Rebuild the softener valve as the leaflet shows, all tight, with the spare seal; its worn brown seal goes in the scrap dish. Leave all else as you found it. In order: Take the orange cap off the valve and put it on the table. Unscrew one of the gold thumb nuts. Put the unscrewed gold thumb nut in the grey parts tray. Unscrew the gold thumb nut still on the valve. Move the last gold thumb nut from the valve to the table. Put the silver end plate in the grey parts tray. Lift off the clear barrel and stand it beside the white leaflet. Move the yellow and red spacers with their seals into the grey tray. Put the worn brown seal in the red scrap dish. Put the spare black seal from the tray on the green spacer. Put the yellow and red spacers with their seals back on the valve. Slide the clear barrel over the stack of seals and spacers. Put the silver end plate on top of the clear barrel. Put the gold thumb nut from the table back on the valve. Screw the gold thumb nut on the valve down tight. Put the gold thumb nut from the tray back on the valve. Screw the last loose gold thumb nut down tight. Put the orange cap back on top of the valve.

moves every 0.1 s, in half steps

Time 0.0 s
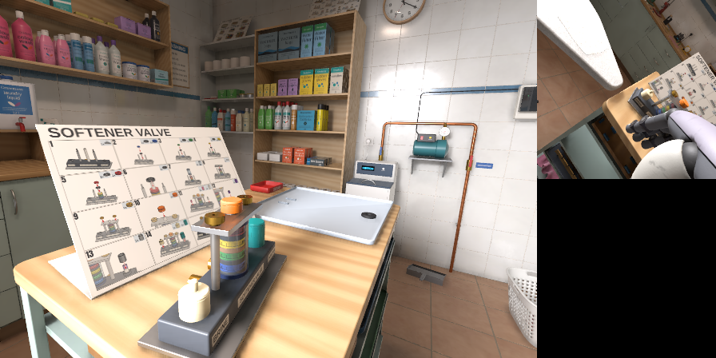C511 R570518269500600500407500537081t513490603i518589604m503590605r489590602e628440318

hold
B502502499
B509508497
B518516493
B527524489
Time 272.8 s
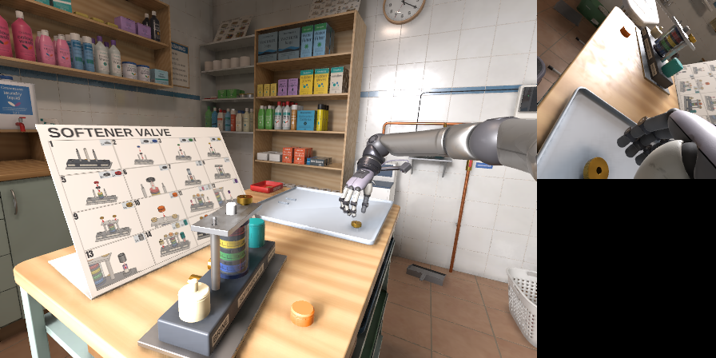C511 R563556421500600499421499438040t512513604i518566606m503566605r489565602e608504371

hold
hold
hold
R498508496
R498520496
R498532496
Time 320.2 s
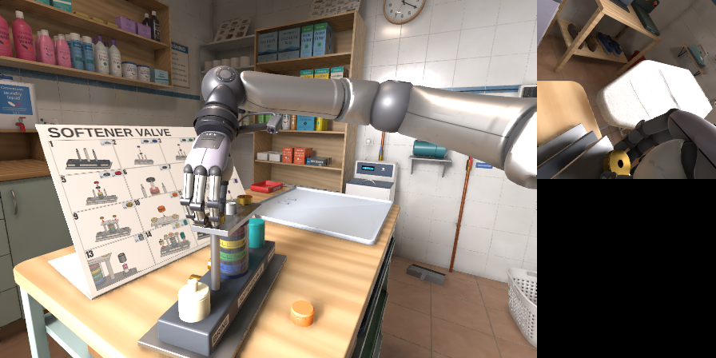C511 R483531334500600502480502402019t513524604i518556605m503555606r489550602e557490369

R500500498498640502500t501517494i500489497m501490497
R500500498498636502500
R500498498498630502500e560452495
R500498498498622502500
R498498498498616502500
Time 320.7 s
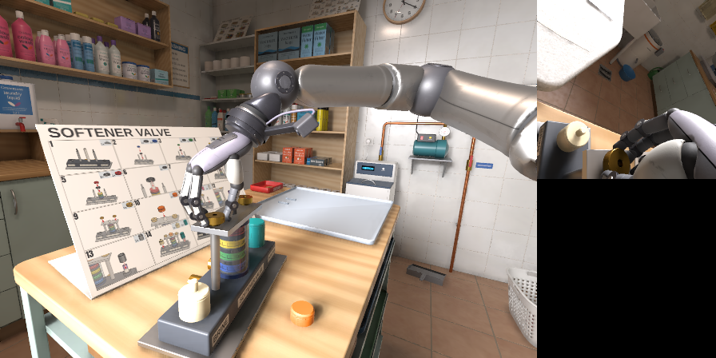C511 R483531334501600501409501459018t514525604i519556605m503555606r489550602e573482371

R498498498500614502500e495436470
R498498498500616502500
R498500500502624502500t500511497i498493498m501492497
R498500500500632502500e431434442
R498498502502638502500
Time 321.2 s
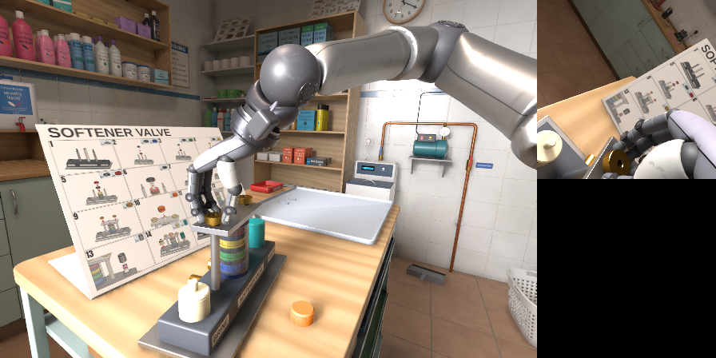C511 R483531334501600500409501542019t511524604i518556605m503554606r489550602e567468362

R500498500500640502500t503515496i499492498e405452424
R498498498502642502500t505517495i499491498
R498498496502642502500t507519494i499490497e401480420
R498498498502642502500t510519494i499491497
R498498496502630502500t512519494m500496499
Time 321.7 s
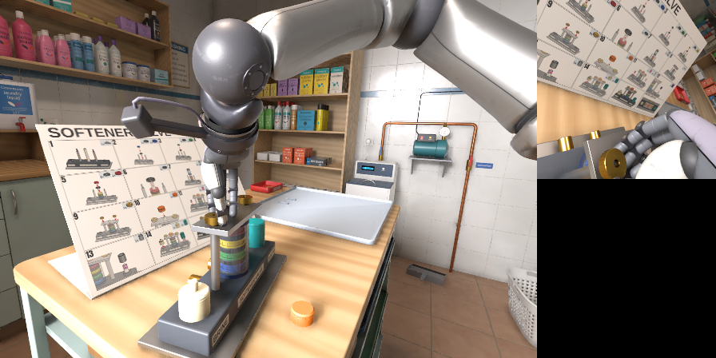C511 R484531335500600500486500599014t505525603i517554605m504550604r489550602e548461347

R493498495500592500500t513518495m500499500e444510457
R492500495500550500500t509517495i500490497m500496499r500498500
Rr500497500
R492500499t508514496i500488497m500496499
Ri499488497r500498500
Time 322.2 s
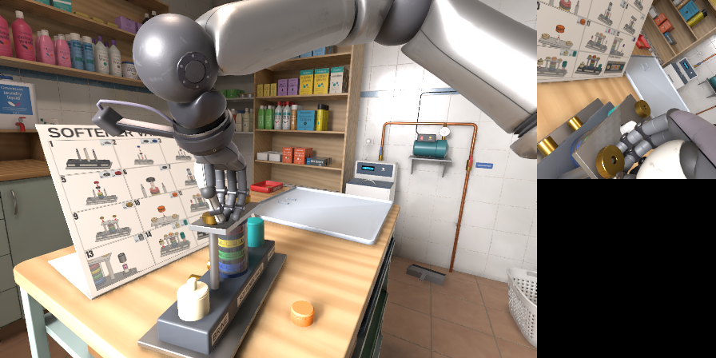C511 R484531334500600502527498596006t505531602i518553605m504546603r489547602e541462341

R496500498500500500500m500498500r500498500
Rt510515495i499487496m500497499r500498500
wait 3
Rt510516495i499487496m500498500r500499500
Rt509511497i499491497m500501500r500502500
Rt509498501i500501500m500510502r500510501
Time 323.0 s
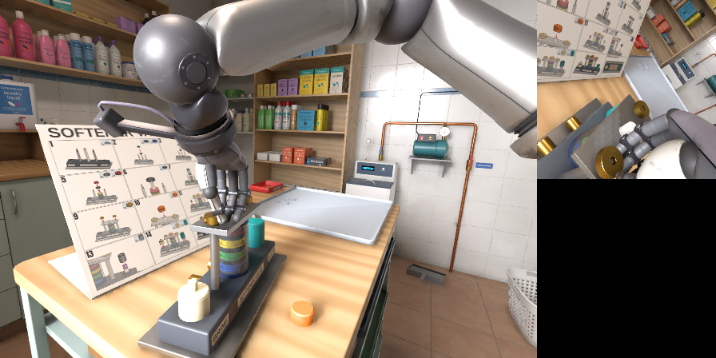C511 R485531334500600503527497596005t504531602i518553605m504544604r489545602e541462341

Rt508487502i500509500m500518502r500516500
Rt509485502i500510500r501513500
Rt511485501i500509499m500511500r500510499
Rt509490500i500504500r500506500
Rt503496500
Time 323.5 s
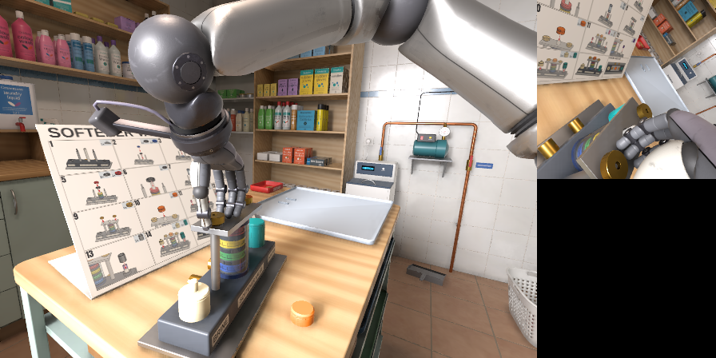C511 R483531334500600502527498596036t514514604i518563605m504563605r489562602e541462341

R502500498498496500500t499501500
R500500498498466500500
R496500498498424500500t498503500e543494534
R496498498498388498500
R500498496498370498500e580504569
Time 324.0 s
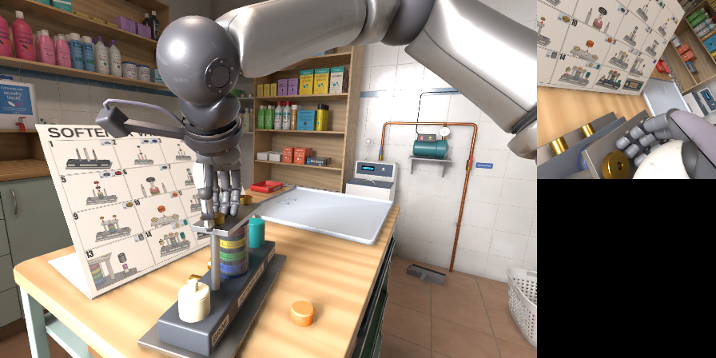C511 R483531334500600501494499600036t513515604i518563606m504563605r489564602e546461345

R500498496500366500500
R500498496500366500500
R500498496500366500500e595546580
R502498496500366500500
R502498498500366500500
